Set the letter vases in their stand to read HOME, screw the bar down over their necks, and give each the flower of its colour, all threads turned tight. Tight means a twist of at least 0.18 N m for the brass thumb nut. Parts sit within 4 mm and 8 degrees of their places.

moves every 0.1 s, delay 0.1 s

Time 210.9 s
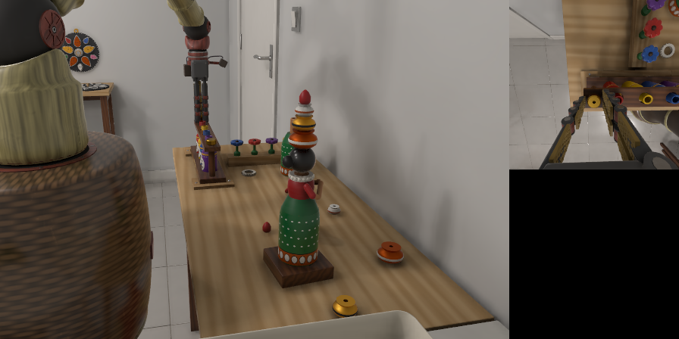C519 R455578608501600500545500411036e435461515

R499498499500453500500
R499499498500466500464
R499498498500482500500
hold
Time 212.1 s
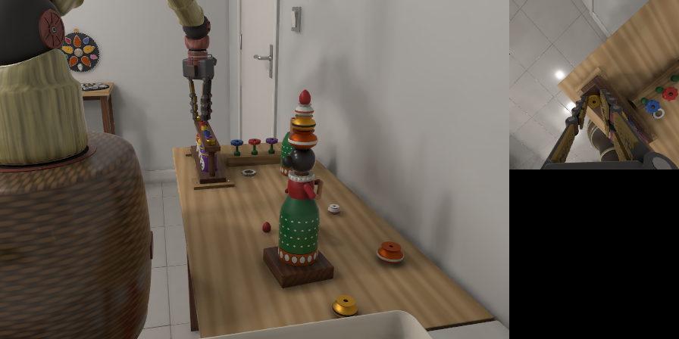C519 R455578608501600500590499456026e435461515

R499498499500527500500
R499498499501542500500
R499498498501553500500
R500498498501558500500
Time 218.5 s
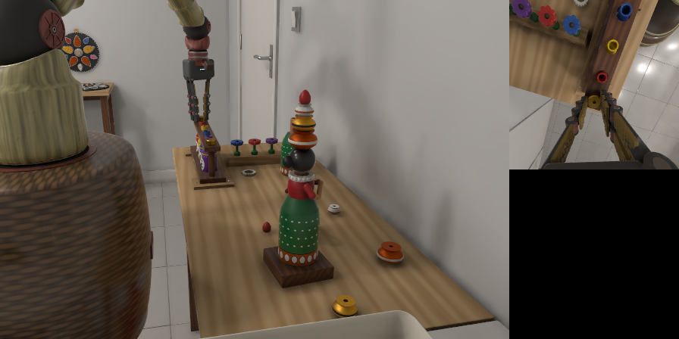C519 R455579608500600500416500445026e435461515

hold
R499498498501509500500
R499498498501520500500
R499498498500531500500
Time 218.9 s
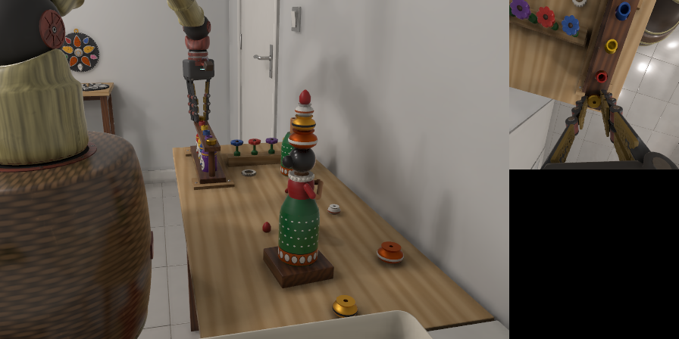C519 R455579608500600500411500454026e435461515

R499498498500539500500
R499498498500542500500
R499498498500543500500
R499498498501544500500
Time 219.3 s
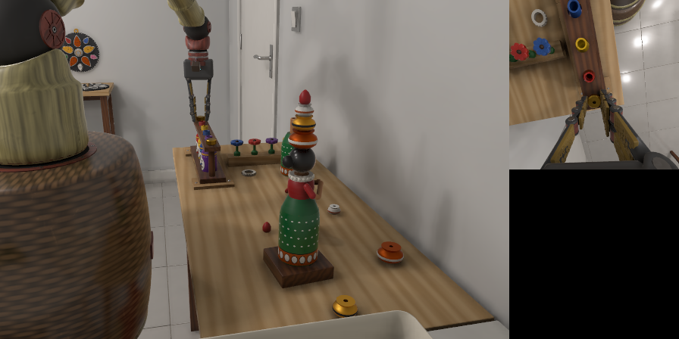C519 R455579608500600500400500510026e435461515

R499498498501544500500
R499498498500543500500
R499498498500543500500
R499498499500544500500
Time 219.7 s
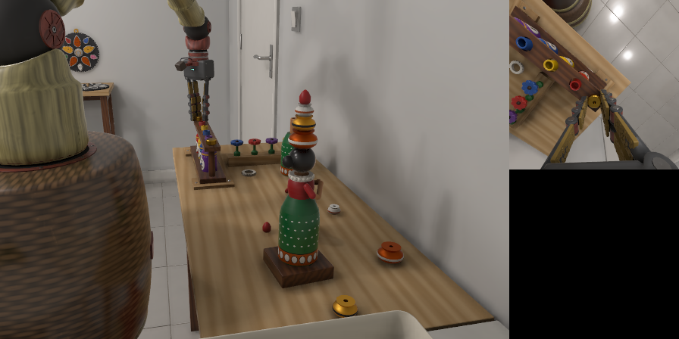C519 R455579608500600500427500569026e435461515

R499498499500543500500
R499498499501538499500
R499498499501532499500
R499498499500526500500
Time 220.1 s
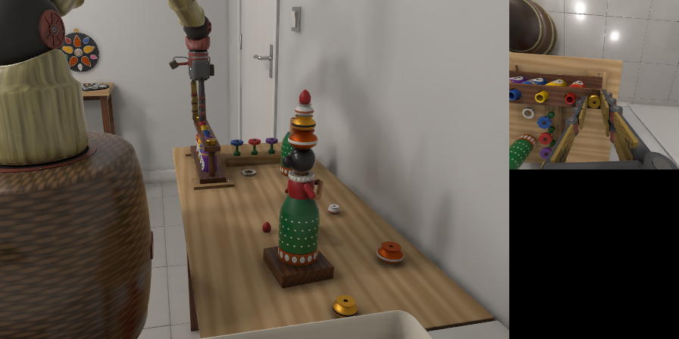C519 R455579608500600500479500598026e435461515

R499498499500522500500
R499498499501517500500
R499498499501513500500
hold
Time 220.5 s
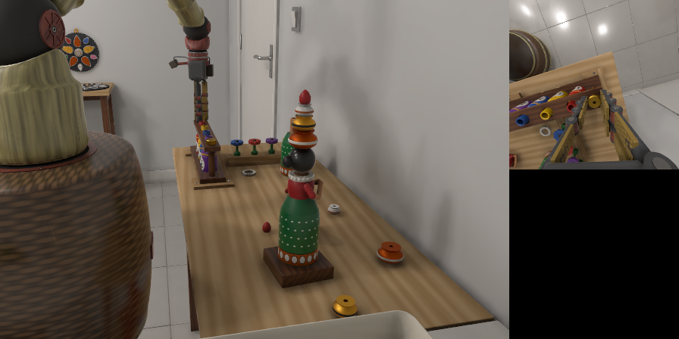C519 R455579608500600500508500600026e435461515

R500497499500503500500
hold
hold
R499497499500508500500
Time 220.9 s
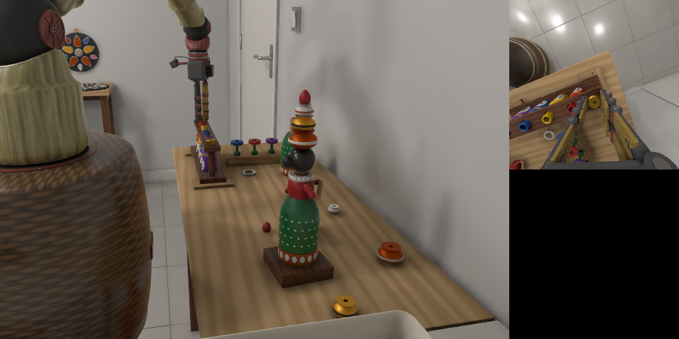C519 R455579608500600500512500599026e435461515

R499497499500515500500
R499497499500512499500
hold
R500497498501501500500
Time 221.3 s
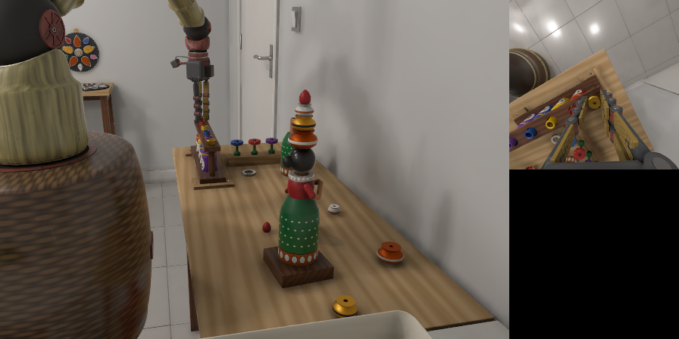C519 R455579608500600500525500597026e435461515

hold
hold
R500497499500508500500
R500497499500514500500
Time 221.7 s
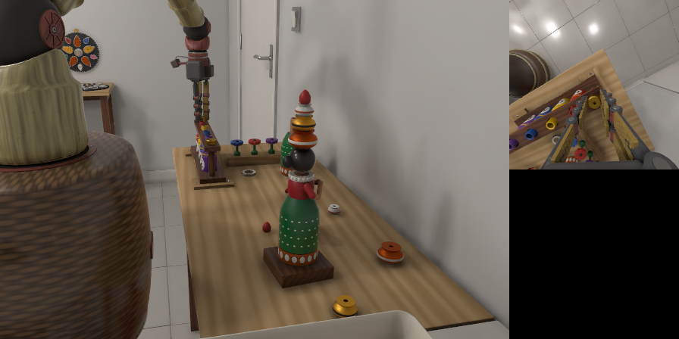C519 R455579608500600500527500596026e435461515

R500497498500511499500
R500497498501505499500
hold
R500497498500501500500
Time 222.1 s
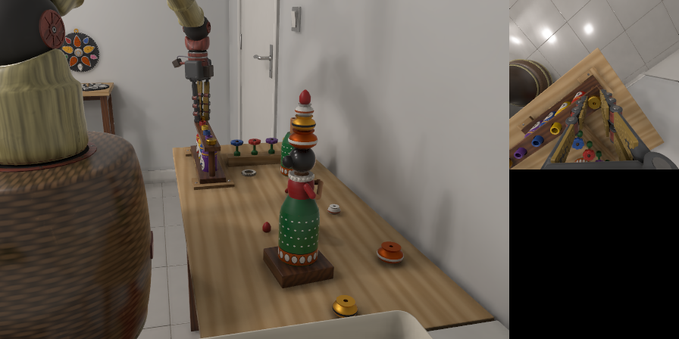C519 R455579608500600501538499592026e435461515

hold
hold
R500497498500508499500
R500497498500515499500
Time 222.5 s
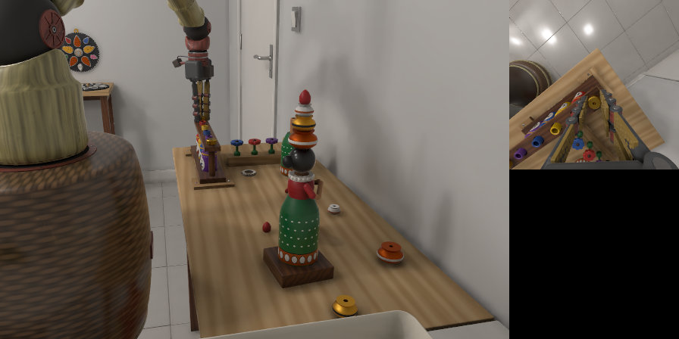C519 R455579608500600501540500592026e435461515

R500497498500512500500
hold
R500497497
hold
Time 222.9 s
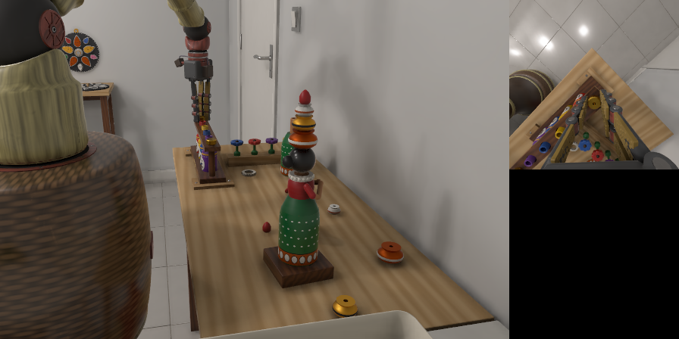C519 R455579608500600500550500586026e435461515

R500497497500501499511
hold
hold
hold
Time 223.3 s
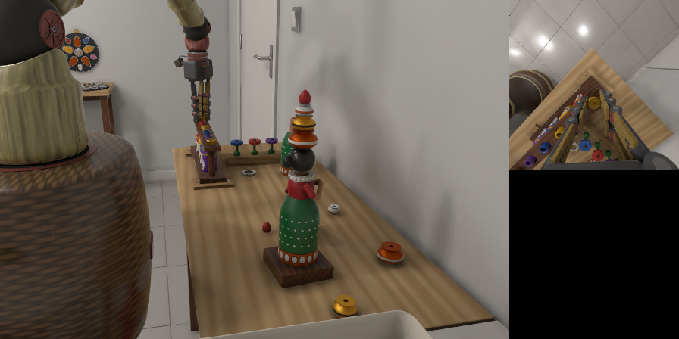C519 R455579608500600501551499586029e435460515

hold
hold
hold
hold
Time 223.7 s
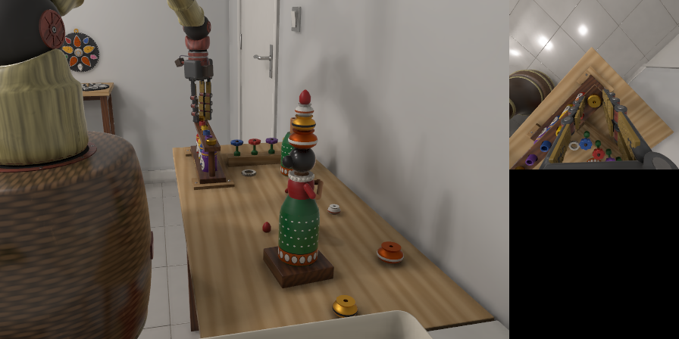C519 R455579608500600500551500586037e435461515

hold
R499490498
R500482498
R504474497500499500500
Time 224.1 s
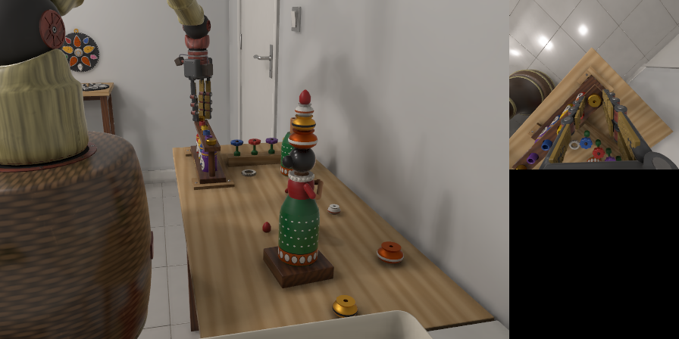C519 R455575608500600500551499586037e434459514

R511473495500497500521
R529483492500494500500
R545499487500491500500
R555508484500487501500
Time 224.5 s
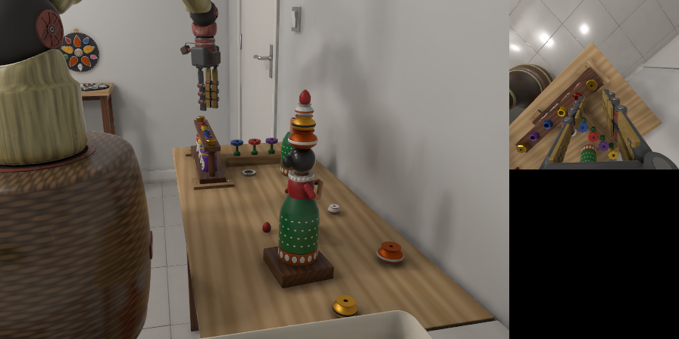C519 R467569605500600501544499590037e440456511

R557508484500482500500
R556507483500478500500
R555507483500475500500
R556507483500475500500
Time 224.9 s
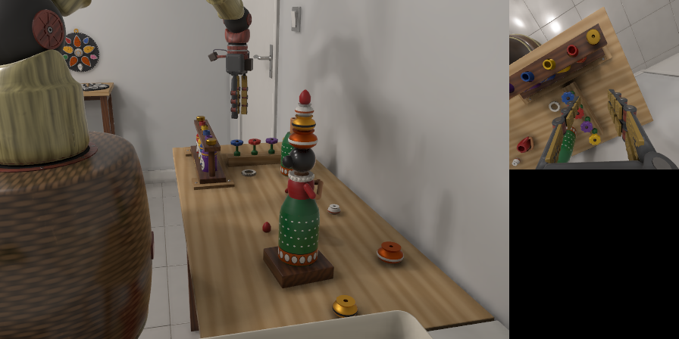C519 R492574598499600501513500599058e454460509

R556508483500476499500
R556508484500480499500
R554508484500484499500
R546509486500489499500
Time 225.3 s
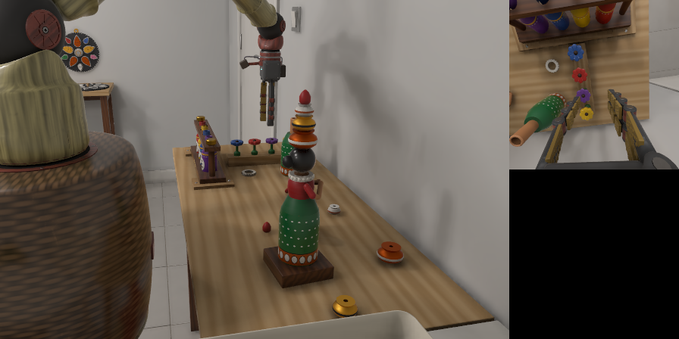C519 R517578592499600500482500598058e467469507

R535509489500493499500
R518511493500496499500
R505512497
R498507499
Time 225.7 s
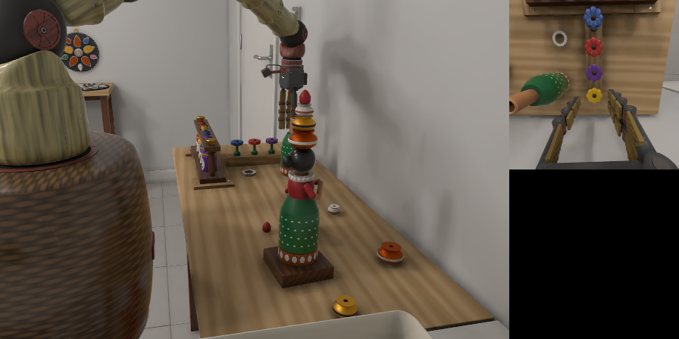C519 R528584589499600500475500597058e473477506

hold
R499497498
hold
R499500498
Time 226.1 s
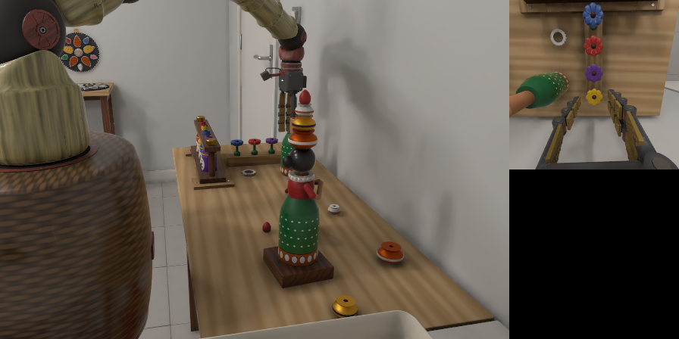C519 R527584589500600500475500597058e473477506

R499506499
R499513499500501500475
R499516499
R499514499501501500500
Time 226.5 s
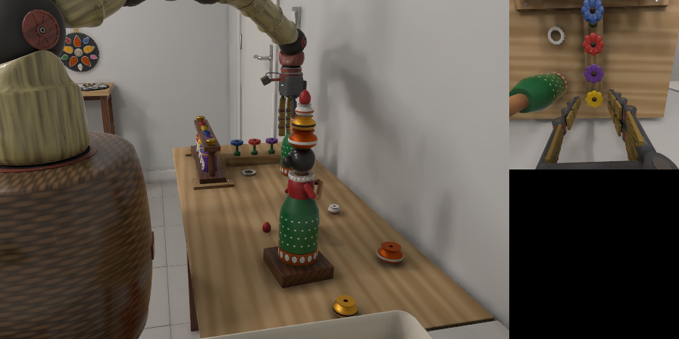C519 R528590589500600500476500597057e473481507

R499507498
hold
R499497498
hold
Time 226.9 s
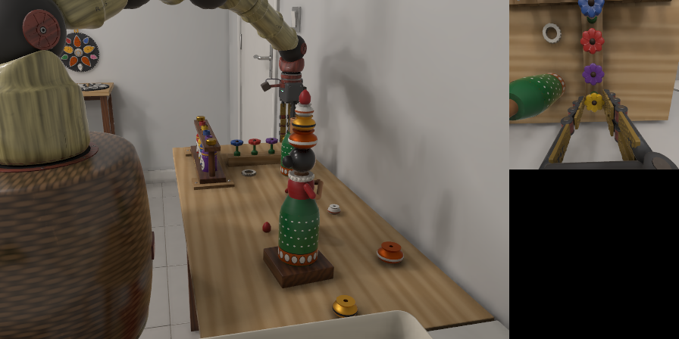C519 R528592589500600500477500597037e473482507

hold
R499498499500500500495
hold
hold
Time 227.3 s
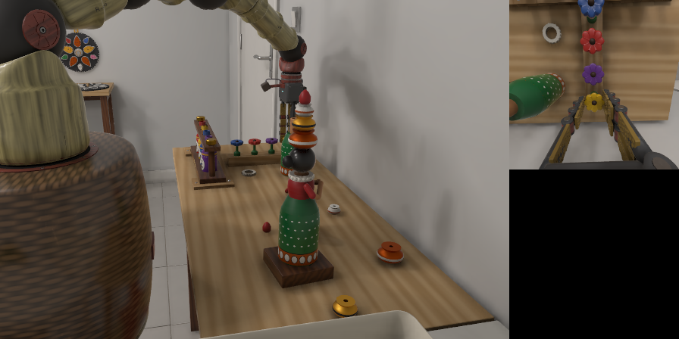C519 R528593589500600500477500597037e473482507

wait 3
R499489498500500500490
R499481498
R499472498500499500500
R496468497500498500500
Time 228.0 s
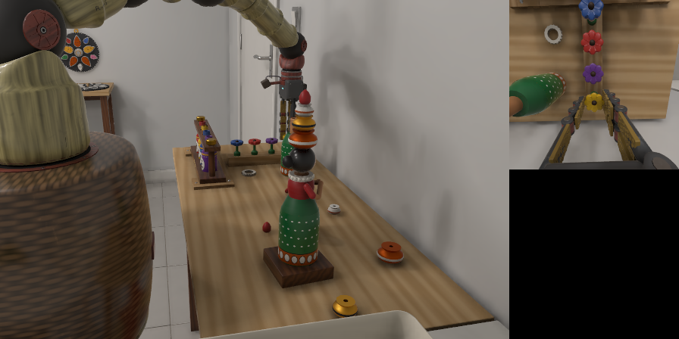C519 R528588589500600500477500597037e473478506

R490460497500496500500
R481454497500493500500
R466457495500488500500
R452466493499484500500
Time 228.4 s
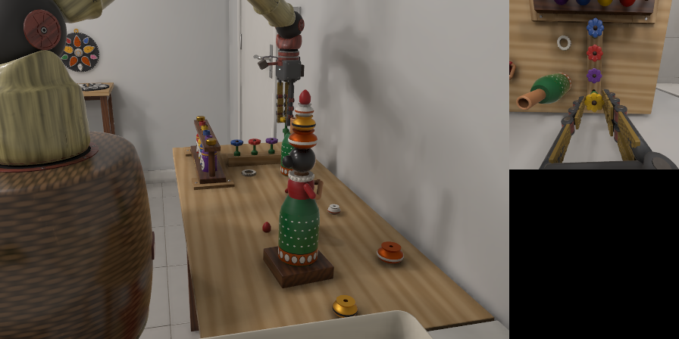C519 R522571589500600501468499595037e467461503

R443477491499480500500
R438484491499476501500
R437488491499474501500
R437488491499475501500
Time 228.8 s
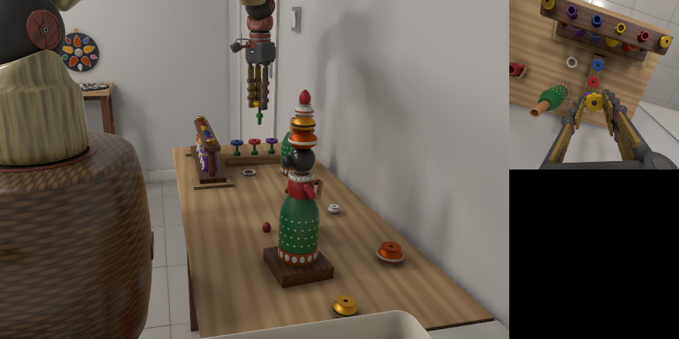C519 R497562585500600500440500580037e452444499

R437488491500479501500
R439488491500483501500
R446490492499487501500
R456495494499492501500
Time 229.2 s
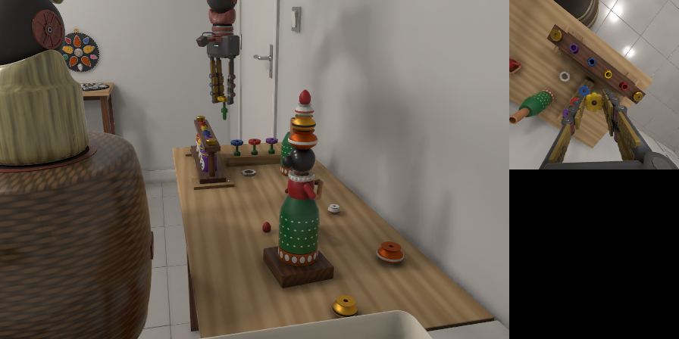C519 R471558582500600501419500559037e439434494

R474505496500496501500
R491512498500498501500
R500509499
hold
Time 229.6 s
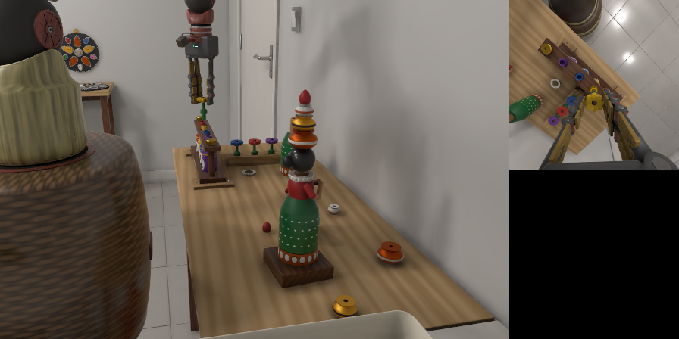C519 R461561581499600500416500554037e436435495

hold
hold
R498498498
hold
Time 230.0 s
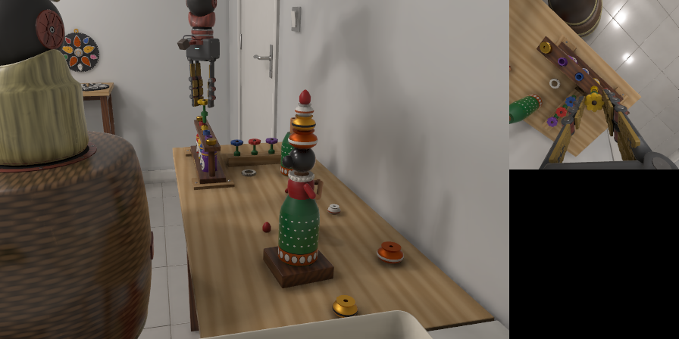C519 R462561581499600500416499554037e436434495

R499499499
hold
hold
R499498499
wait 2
R500503499
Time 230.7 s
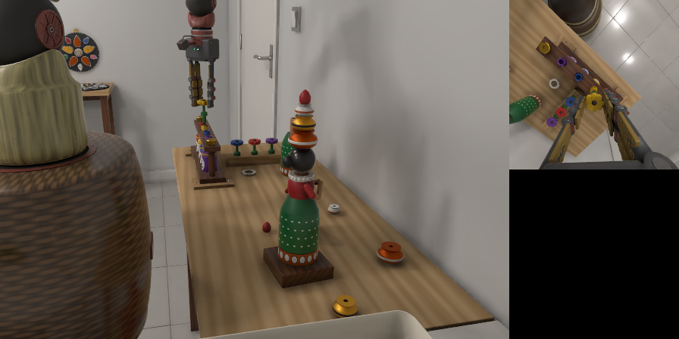C519 R461561581499600500416499554037e436434495

R500507499500499500500
R500511499
R499512499
R499513499501500499500
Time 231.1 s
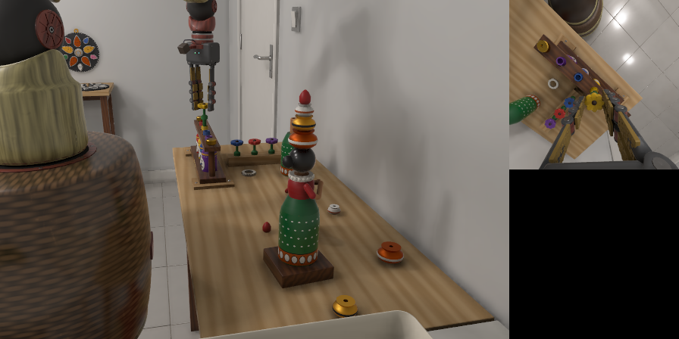C519 R462565581499600499415500553037e437437497

R499510499
R499505498501500500500
hold
hold
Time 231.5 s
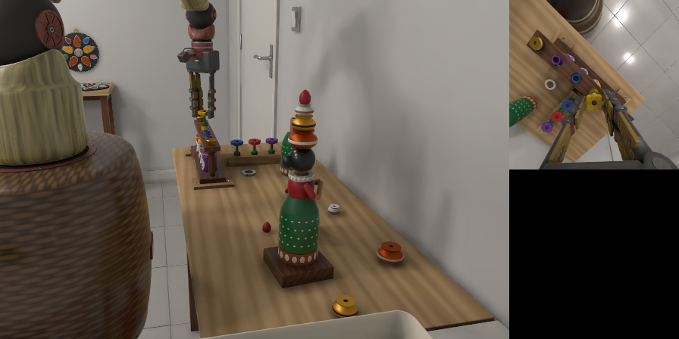C519 R462569581500600501415499553037e437438498

hold
R499500499500500500515
hold
hold
hold
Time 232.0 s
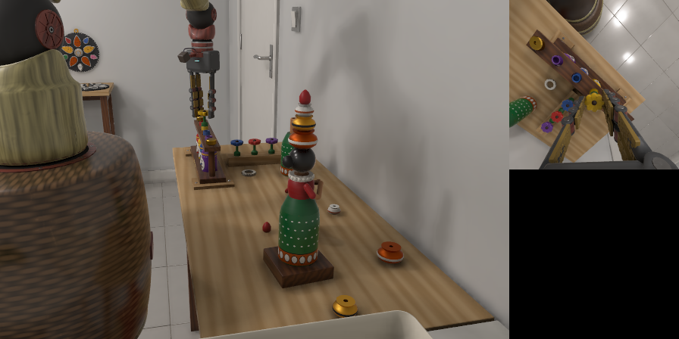C519 R462569581500600501415499553038e437438498

hold
hold
hold
R499497498
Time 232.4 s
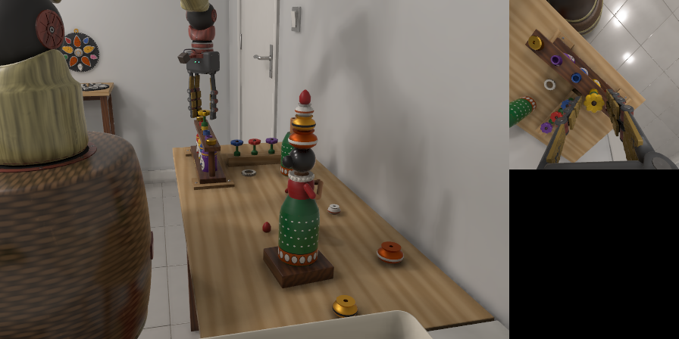C519 R462570581500600501415499553052e437438498

hold
hold
hold
R499490499
R500481499
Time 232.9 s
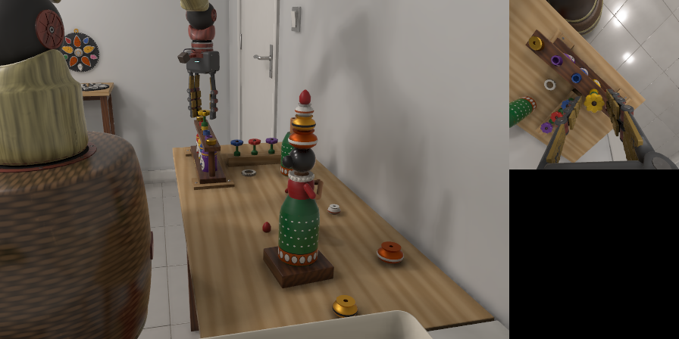C519 R462569581500600501415499553052e437438497

R502471499500501500500
R507469499500504500506
R524479501500508500500
R542494503500512500500
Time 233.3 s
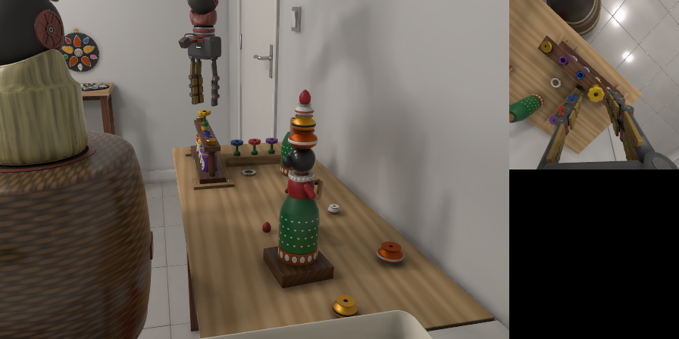C519 R466558581500600501419499558052e438434494

R554509505499519500500
R556517505499525500500
R556520505500529499500
R555519504501530498500
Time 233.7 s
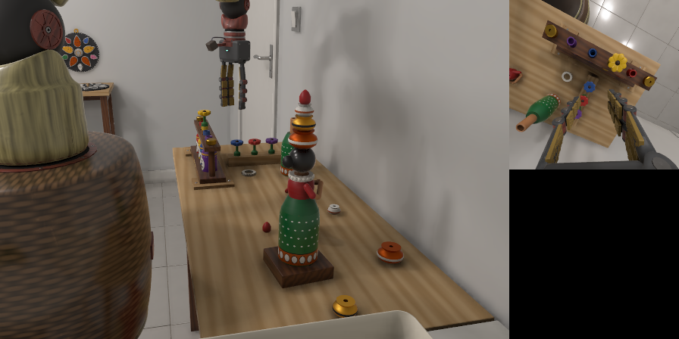C519 R491565584499600499444500583058e452445499

R554519503501526498500
R550521503501522499500
R536527503501516499500
R519532501500509499500
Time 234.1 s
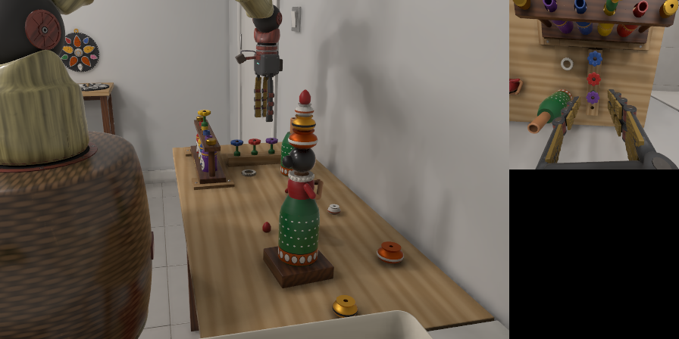C519 R512575586499600500474500597058e464460503

R506527500500505499500
R500517499
R498506498
R498501498501500499500
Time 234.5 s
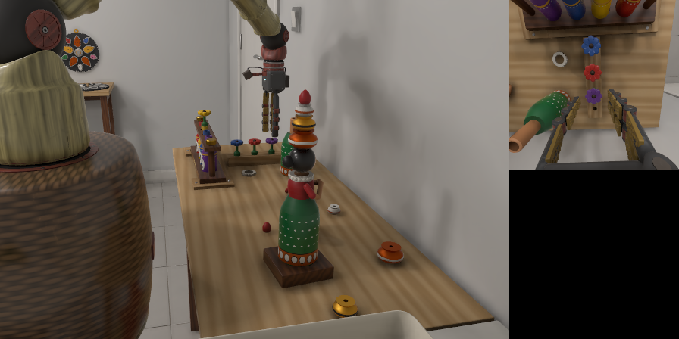C519 R514585586500600499478501598058e466466505

hold
hold
R499506499
R499514499500499500475
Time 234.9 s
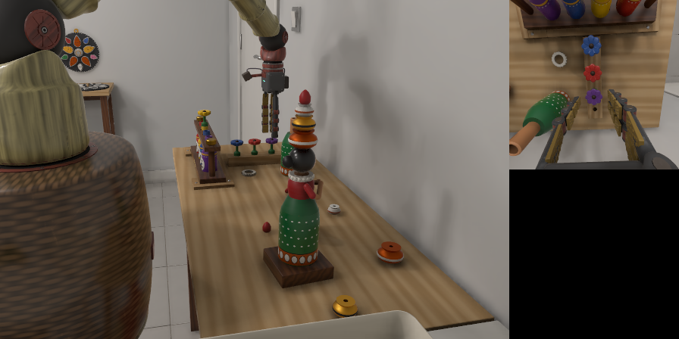C519 R514585586500600500479500598058e466467505

R499517498
R500514499
R499508498
hold
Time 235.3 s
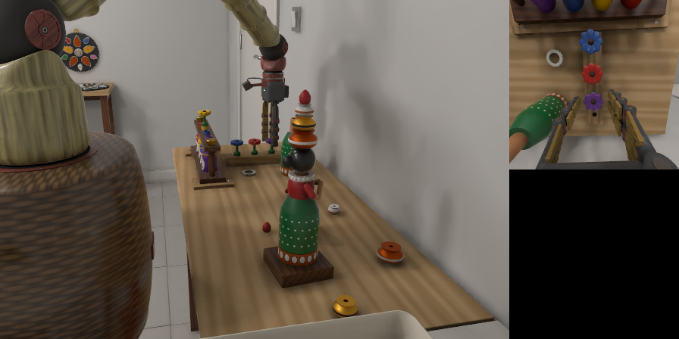C519 R514593586500600500478500597054e466471506

hold
hold
hold
hold
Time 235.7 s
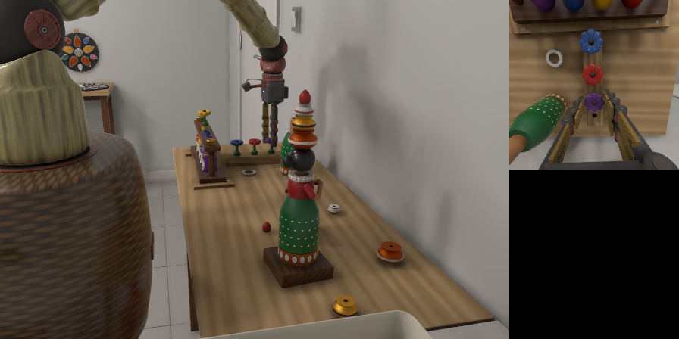C519 R514592586500600500478500597037e466471506

hold
R499491499500500500490
R499483498500500500490
R499475498501500500490
R498471497
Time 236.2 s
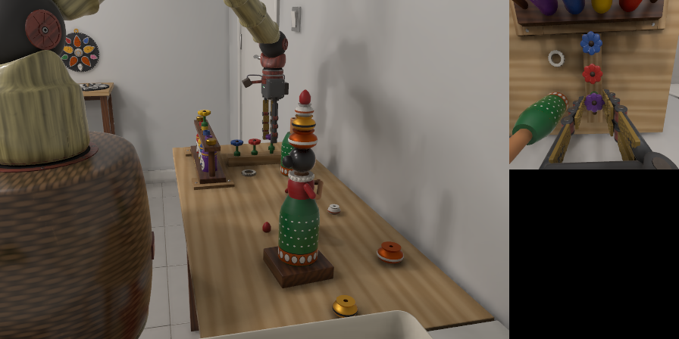C519 R514587586500600500478500597037e466467505

R495463496
R489459492
R479459484
R469463476
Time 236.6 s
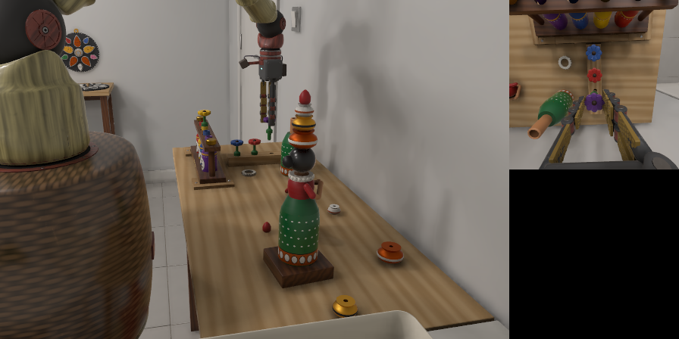C519 R509571583500600501478499597037e461453500

R461471470
R455480466
R453486464
R453487464
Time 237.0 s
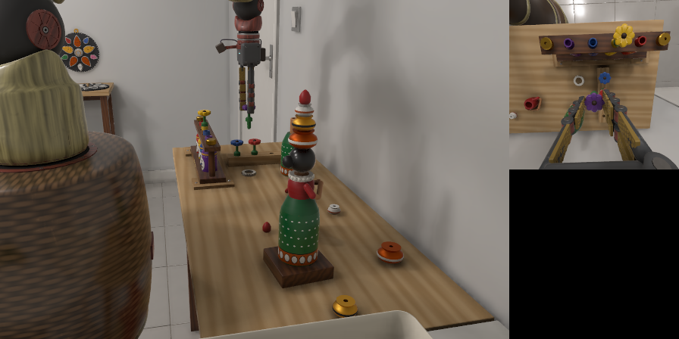C519 R491562569501600501478499597037e450434489

R454487464
R455487465
R461491470
R469497477
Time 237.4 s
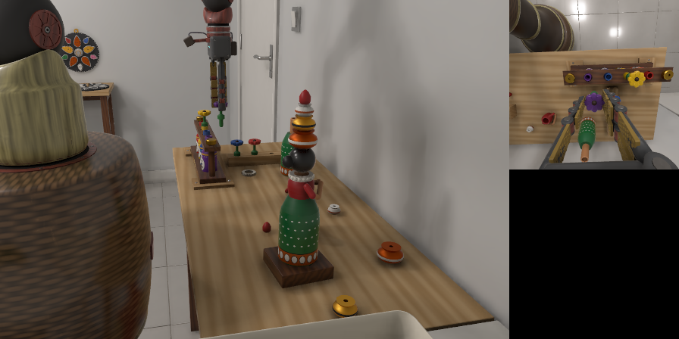C519 R472557555501600501478499598037e439422478

R483506487
R494512495
R499509499
hold
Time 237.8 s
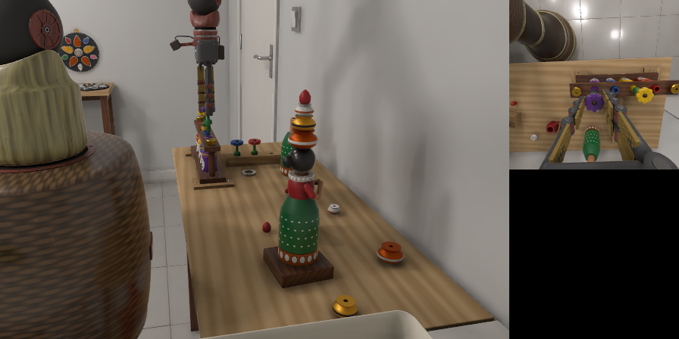C519 R468561552500600500478500598037e438422478

hold
hold
hold
hold
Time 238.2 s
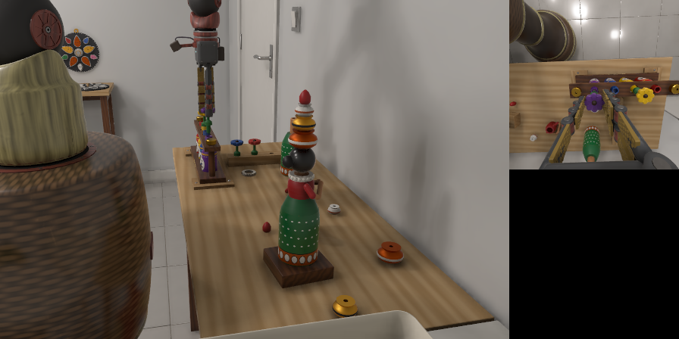C519 R468561551500600500478500598037e437422477

hold
R500498500
hold
hold
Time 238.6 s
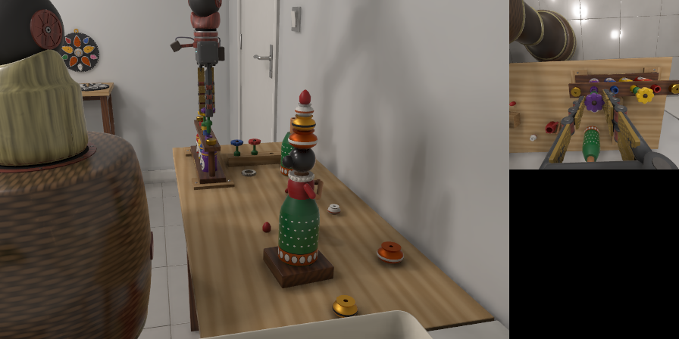C519 R468561552500600500478500598037e438422478

hold
R499503498
R499507498
R499511498
R499512499
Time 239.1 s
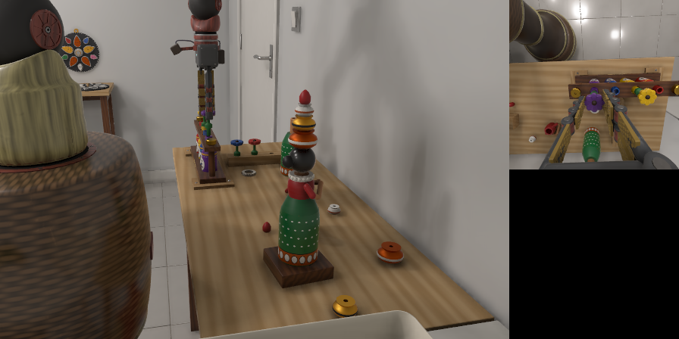C519 R468564552500600500478500598037e438424479

R499512499
R499510499501499500500
R499506498
hold
